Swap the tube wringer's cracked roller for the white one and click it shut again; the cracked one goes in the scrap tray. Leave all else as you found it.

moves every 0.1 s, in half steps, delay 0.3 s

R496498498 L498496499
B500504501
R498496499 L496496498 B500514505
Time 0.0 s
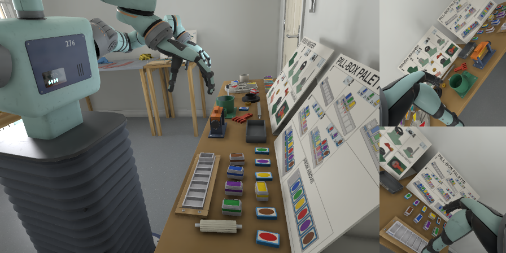C525 R496537383500600500593500463080t513490603i518589604m503590605e435454340 L504549505500600500407500537081t513510603i518411604m503411605e421519552

B501528510
B501540514
B501549517
B500556519
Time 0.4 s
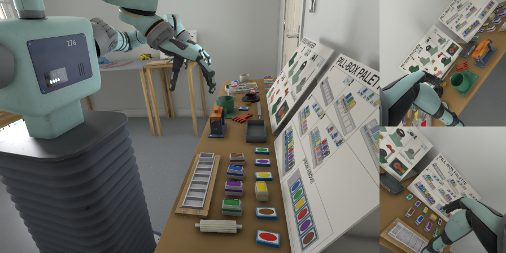C525 R499537388500600501593500464080t513490603i518589604m503590605e439454347 L505547511500600501407500536081t513510603i518411604m503411605e422519559

B500559520
B501557520
B501552519
B500544516
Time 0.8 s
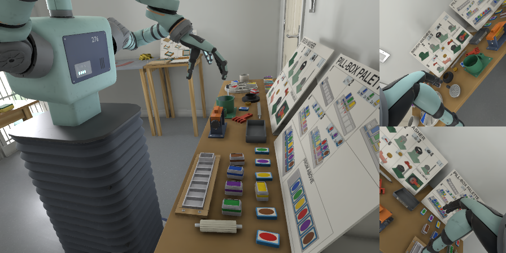C525 R510537419500600500595500469080t513490603i518589604m503590605e452454372 L510549542500600500405500530081t513510603i518411604m503411605e423519582

B500533512
B501520507
B501508502
hold
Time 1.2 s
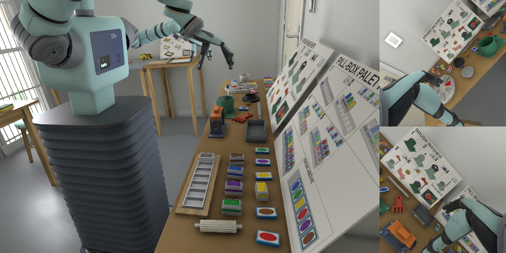C525 R518537444500600500597500474080t513490603i518589604m503590605e462454393 L511549567500600500403500526081t513510603i518411604m503411605e423518602

hold
hold
hold
hold
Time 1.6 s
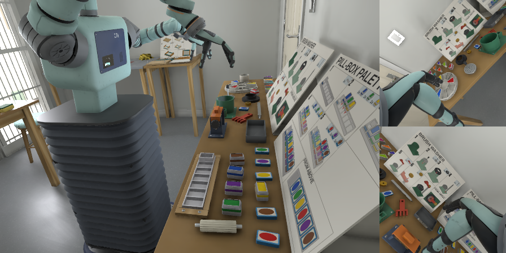C525 R519537445500600500597500474080t513490603i518589604m503590605e463454395 L511548567500600500403500525081t513510603i518411604m503411605e423518604

hold
hold
L501498478500502500500t500499500i500501500m500501500
R496500498t500502501i500498501m500497500 L506506458500506500500t500494501i500506501m500507500
